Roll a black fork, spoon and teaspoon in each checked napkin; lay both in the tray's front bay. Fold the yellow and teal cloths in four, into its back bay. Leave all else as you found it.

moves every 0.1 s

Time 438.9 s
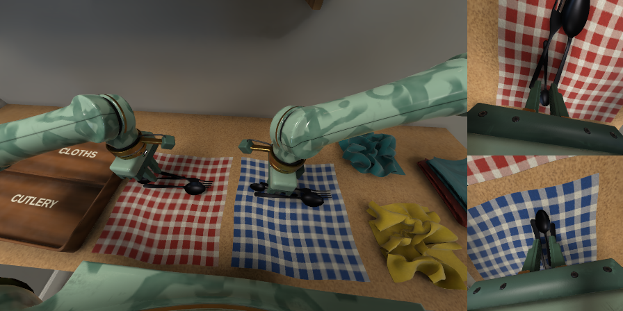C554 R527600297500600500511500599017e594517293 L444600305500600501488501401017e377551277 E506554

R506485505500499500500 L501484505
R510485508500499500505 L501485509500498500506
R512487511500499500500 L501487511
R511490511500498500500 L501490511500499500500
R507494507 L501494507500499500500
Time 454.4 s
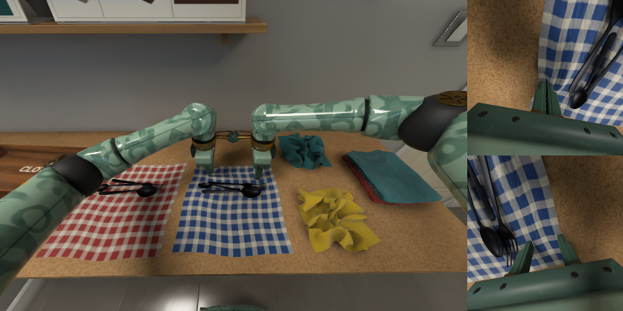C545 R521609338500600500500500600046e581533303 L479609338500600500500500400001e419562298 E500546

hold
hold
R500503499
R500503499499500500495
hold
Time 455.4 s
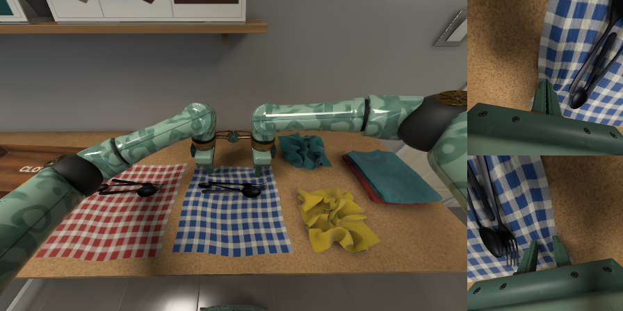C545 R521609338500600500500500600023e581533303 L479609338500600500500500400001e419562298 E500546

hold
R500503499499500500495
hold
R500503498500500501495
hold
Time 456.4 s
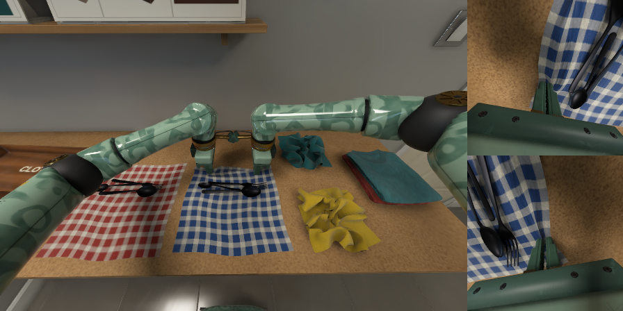C545 R521609338500600500500500600002e581533303 L479609338500600500500500400001e419562298 E500546

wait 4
R500504498
hold
hold
R500499498501500500500 L499498499500500500500
R500494498 L499493498501500500500
R500490497502500501500 L499489497502500500500
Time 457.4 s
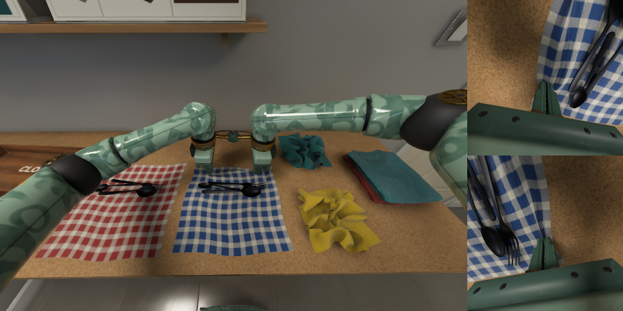C545 R521609338500600501500499600002e582532303 L479609338500600500500500400001e419561298 E500546

R500488496502500501500 L499487497502500500500
R500488496503500500500 L500488496502500500500
R499488495503500500500 L500489495503500500500
R499489493504500500500 L500489493504500500500
R500490491505500500500 L500489491505500500500
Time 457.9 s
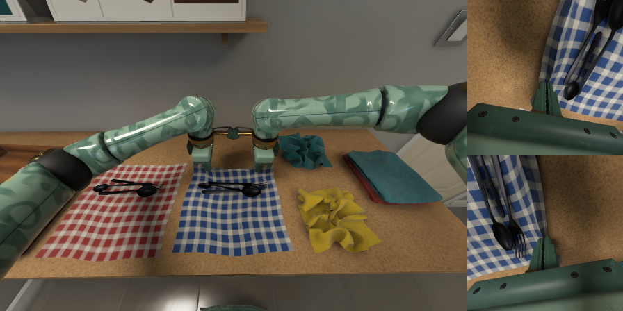C545 R521602335500600506500494600002e585528302 L478602335500600506500506400001e416558298 E500546

R501491489506500500500 L500491489506500500500
R500492488506500500500 L500492488506500500500
R500494487506500500500 L499494487506500500500
R500497487506500499500 L500496486506500500500
R500498487506500499500 L500499487506500500500
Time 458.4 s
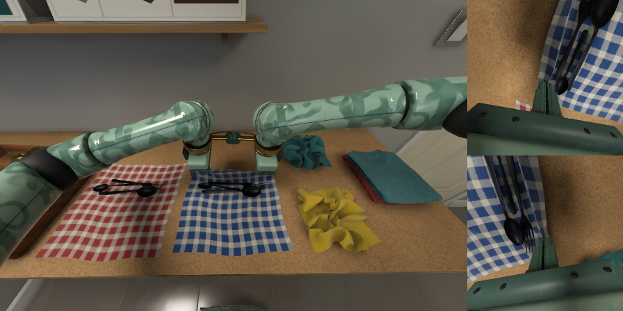C545 R521599330500599516500484599002e588523300 L478598330500599516500516401001e411556296 E500546

R500499487506500500500 L500500488506500500500
R500500488506500500500 L500500488506500500500
R500501488506500500500 L500500489506500500500
R500501489505500500500 L500501490505500500500
R500501490504500500500 L500502490504500500500
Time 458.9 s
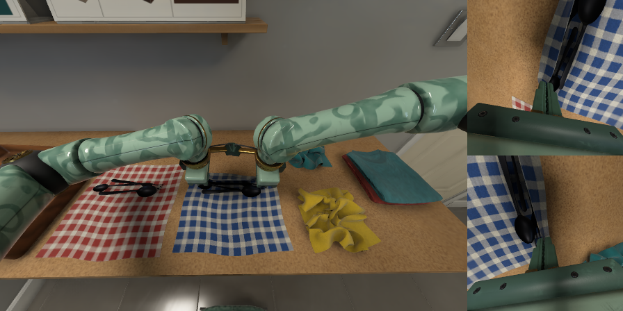C545 R521599324500596527500473596002e589521299 L478598324500596527500527404001e408557295 E500546

R500501494503500500500 L500501493503500500500
R500500497
hold
hold
hold
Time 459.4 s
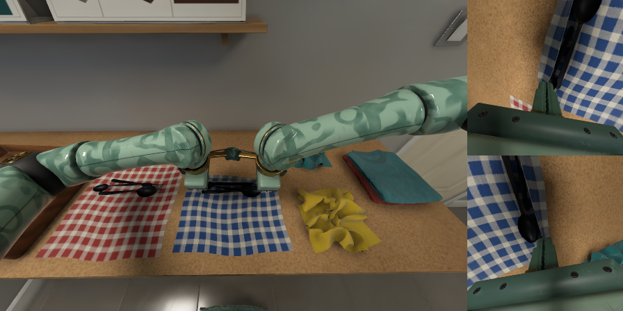C545 R521599322500595531500469595002e589521299 L478599322500595530500530405001e408557295 E500546

hold
hold
L500500500
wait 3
R500499496502500500500 L500500496502500500500
R500500493504500500500 L500500492504500500500e499505498
R500500490505500500500 L500500490506500500500
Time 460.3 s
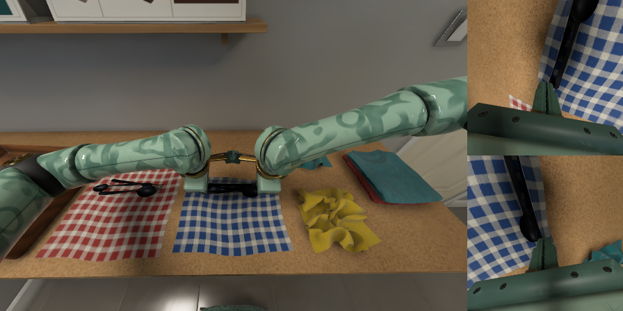C545 R521599320500594534500466594002e589521299 L478599320500594534500534406001e407558294 E500546

R500500489506500500500 L500500490506500500500
R500500489506500500500 L500500490506500501500
R500500489506500499500 L500501489506500501500
R500501489507500499500 L500501488507500500500
R500502488507500500500 L499502488507500500500
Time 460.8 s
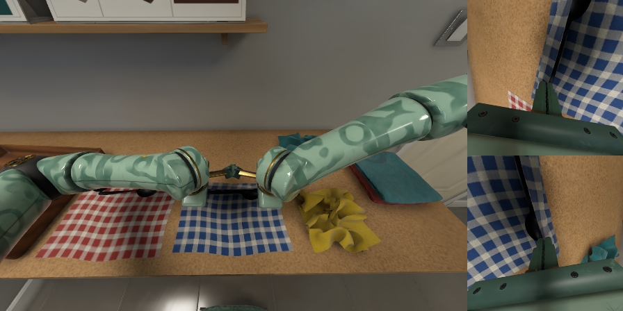C545 R521600315500589545500455589002e587520299 L479600315500589545500545411001e407559294 E500546

R500502487506500500500e491498503 L500503488506500500500
R500503487505500500500e490497503 L500504488505500500500
R500505488504500500500 L500505489505500500500
R500506489504500500500 L500505489505500500500
R500508491504500500500 L500507490504500500500
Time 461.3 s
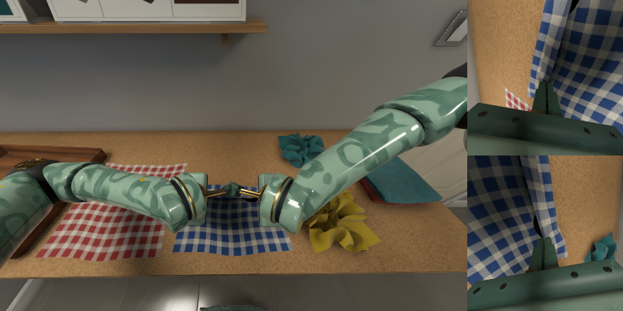C545 R521602310500585552500448585002e582520301 L479602309500585552500552415001e408561294 E500546

R500508494504500500500 L500507494504500500500
R500508496504500500500 L500508496504500500500
R500507497504500500500 L500507497503500500500
L500504498502500500500
hold
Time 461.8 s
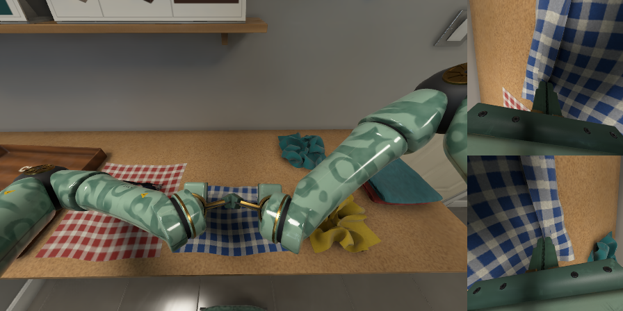C545 R521605308499582557500443582002e578523303 L479605307500582557500557418001e408565292 E500546

hold
hold
R500500499500500500514 L500500500500500500514
hold
hold
R500499500
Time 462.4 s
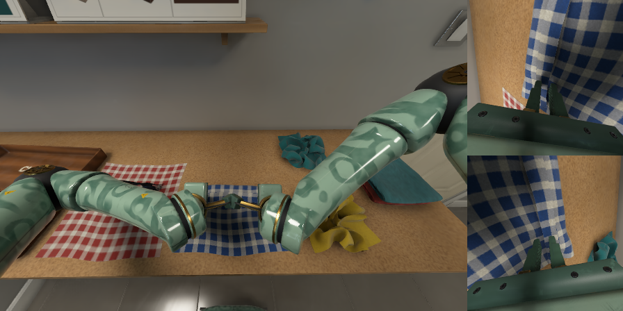C545 R521606307499582557500443582016e578523303 L479606307500582557500557418015e408565292 E500546

hold
hold
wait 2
R500495493499500500503 L500494493499499500504
R500490487498500499508 L500489488498499500508
R500487488496500499500 L501486488496500500500
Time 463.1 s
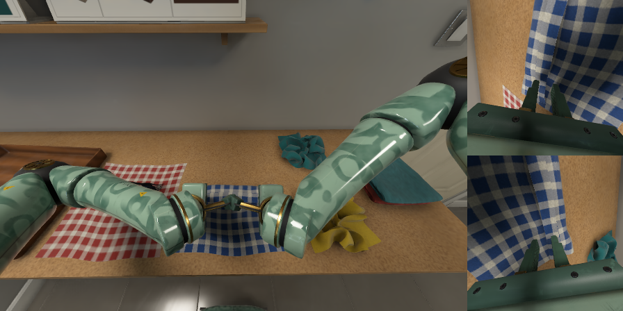C545 R521603304500583556499444583024e577521303 L479603304500583556500556417023e409563294 E500546

R500487492494500500508 L501487491494500500508
R498487498491500500500 L502488497491500501500
R496487502488500500509 L503488502488500501509e500488503
R493488506486500500500 L504487506485500500500e499491502
R492489509485500500509 L505488508484499500509
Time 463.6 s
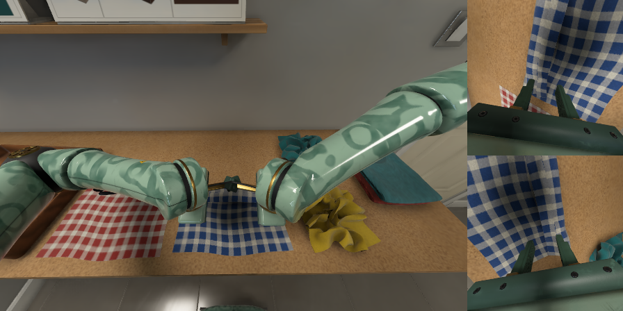C545 R519597305501593538499462593050e582515300 L480596305499593538500538407049e410556296 E500546

R492491511484500500500 L505491510484499500500
R492493512484500500504 L505493511484500499505
R494496511485500500500 L505496511484500499500
R495498511485500501505 L504499510485500499504
R496500511485500501500 L503500510486500500500
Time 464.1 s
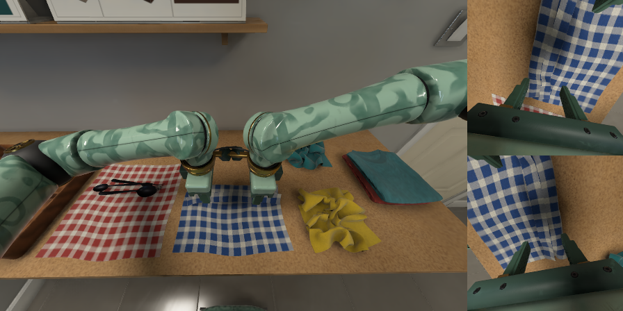C545 R516594311500600510500490600059e585517299 L482594310500600510501510400058e412553298 E500546

R497500511486500501504 L503500510486500500504
R497499511487500500500 L503499511487500500500
R499500510488500500503 L502499511488500500503
R499500510489500500500 L502499510488500500500
R499500509490500500500 L502499509490500500500e509501503
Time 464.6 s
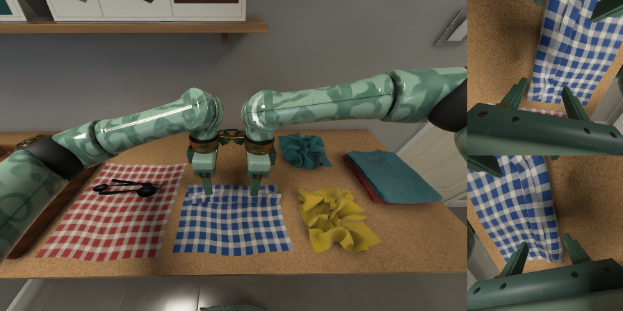C545 R515594316500599488500512599066e582522301 L483594316500599488501488401065e416551300 E500546

R499499505494500500500 L501499505494500500500
R500499501
hold
hold
hold
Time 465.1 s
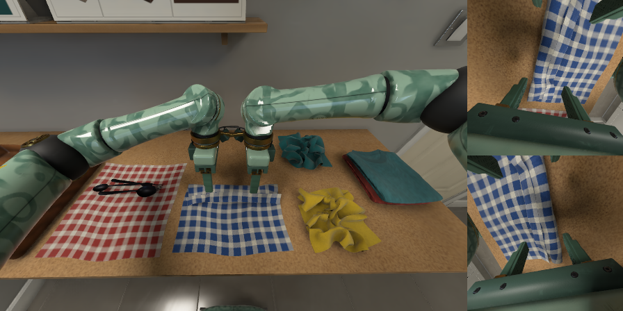C545 R515594317500599483500517599066e581523302 L484594317500598483501483402065e418552300 E500546

R500504498502500500500 L500504498502500500503
R500508496504500500504 L500509496504500500504
R500512495505500500500 L499512495505500500500
R500513496505500500500 L499513496506500500500
R500514496506499500500 L500514496506500500500
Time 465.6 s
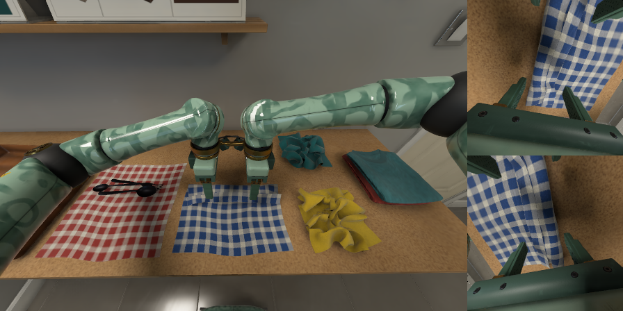C545 R515599316500599489500511599070e582524302 L484599316500599489501489401069e416556299 E500546

R500514497506499500500 L500514497506500500500
R500514498504500500500 L500514498504500500500
R500514498502500500503 L500514498503500500503
R500513499502500500500 L500513499
R500511499 L500512499
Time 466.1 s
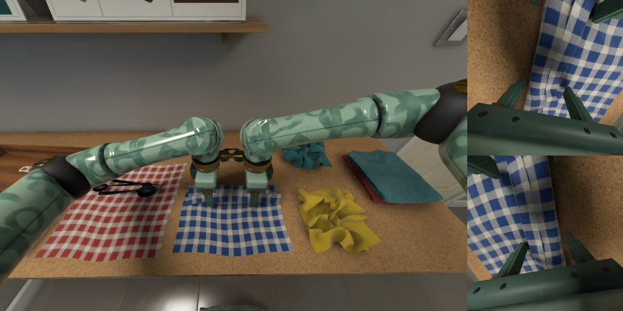C545 R515607315500600496499504600073e582528302 L483607315500600496501496400072e415562296 E500546

R500506499 L500507500e501509496
hold
L500499499501500500500
L500499499
hold
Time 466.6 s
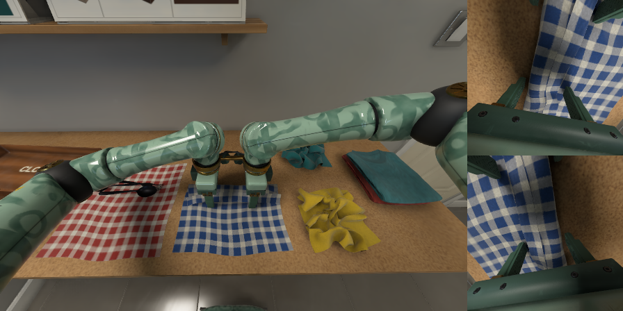C545 R515608315500600496499504600073e582530303 L484608315500600497501497400072e415564295 E500546

hold
R500500500500500500497 L500499501500500500497
R500500501
R500499502500500500497 L501499502
R500499502 L501499502
R500499502500501500497 L500499502500500499497
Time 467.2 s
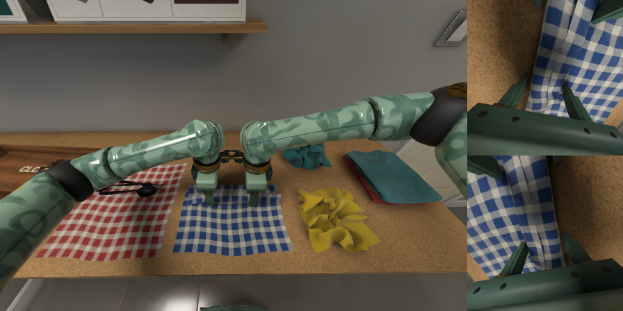C545 R515608316500600496499504600067e582530303 L484608316500600497501497400069e416564296 E500546

L500499502
R500499501500500500497 L500500501500500500497
R500499501 L500500501
R500500501500500500497 L500500500500500500497
L500499500
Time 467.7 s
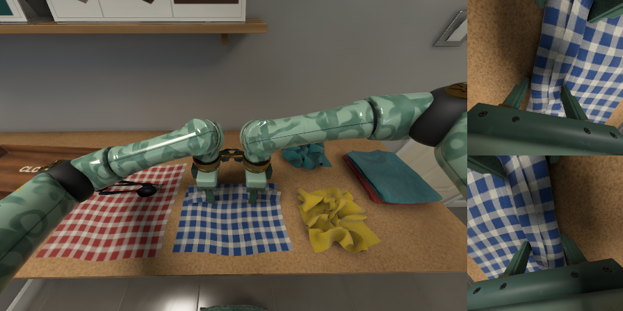C545 R515608317500600496500504600058e581530303 L484608317500600496501496400061e416564296 E500546

R500500499500500500497 L500499500500500500497
R500499499
R500499500501500500497 L500500499500500500497
L500500500
R500500500500500500497 L500500500500500500497
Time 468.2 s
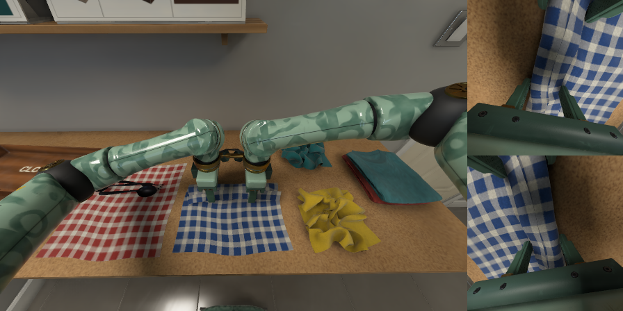C545 R515608317500600497500503600052e581530303 L484608317500600496501496400055e416564296 E500546

hold
R500499499500500500497 L500499499500500500497
R500499499
R500500500500500500497 L500499500500500500497
R500500500 L500500500
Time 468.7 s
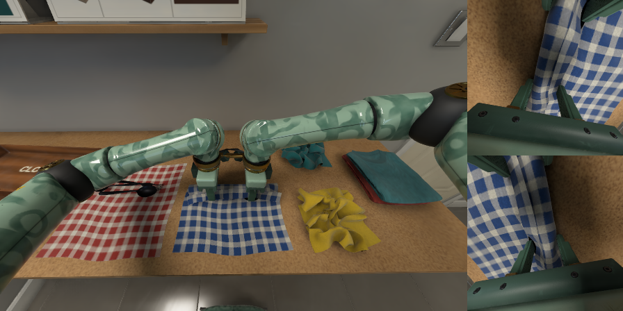C545 R515608317500600497500503600043e581530303 L484608317500600496501496400046e416564296 E500546

R500499499500500500497 L500500500500500500497
R500499499
R500500499500500500497 L500499499500500500497
hold
R500499500500500500497 L500500499500500500497
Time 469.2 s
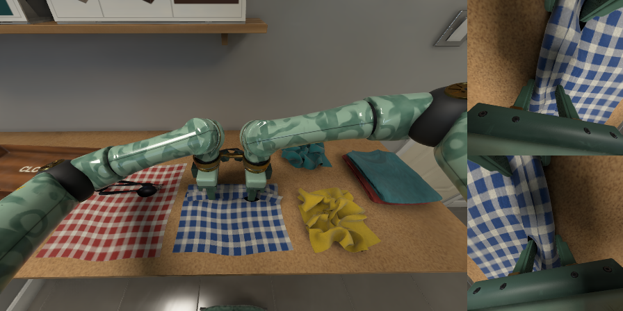C545 R515608317500600496500504600037e581530303 L484608317500600496501496400040e416564296 E500546

hold
R500500499500500500497 L500500500500500500497
R500500499 L500499500
R500500499500500500497 L500499500501500500497
hold
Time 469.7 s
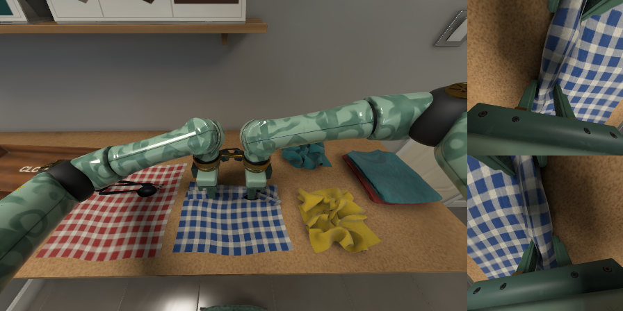C545 R515608317500600496500504600029e581530303 L484608317500600496501496400031e416564296 E500546

R500500500500500500497 L500500499500500500497
hold
R500502500500500500497 L500500500500500500497
hold
R500502499501500500497 L500500500500500500497
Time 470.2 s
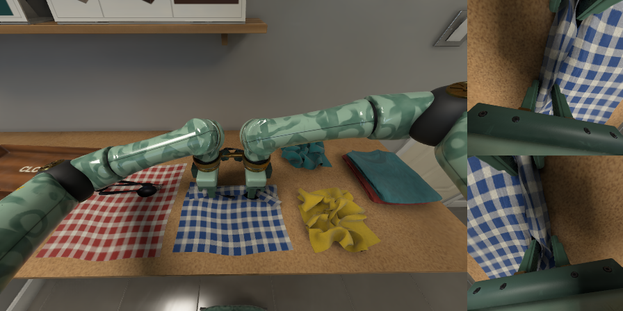C545 R514608317500600496500504600025e581530303 L484608317500600497501497400025e416564296 E500546

hold
R501503500
R501503500499500500497 L500499499500500500497
hold
R501503500500500499497 L500500500500500500497
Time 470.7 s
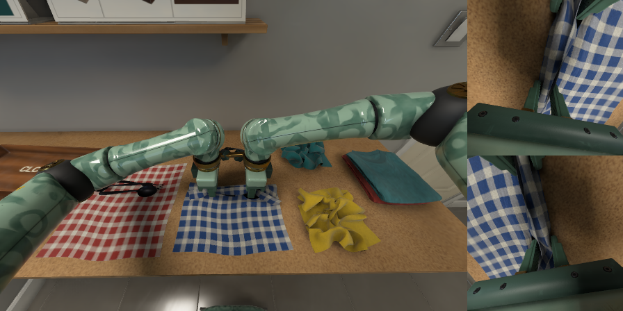C545 R514608317499600496500504600023e582530303 L484608317500600496500496400019e416564296 E500546

hold
R500504500500500499497 L500500500500500500497
R500504500500500500500
R500504500501500500497 L500499500500500500497
hold
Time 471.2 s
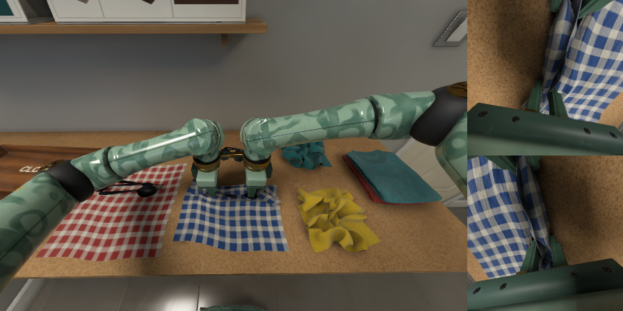C545 R514607317500600496500504600020e582529303 L484608317500600496500496400014e416564296 E500546

R500504499500500499497 L500500501500500500497
hold
R500504499500500500497 L500500501500499500500
hold
R500504499500500500497
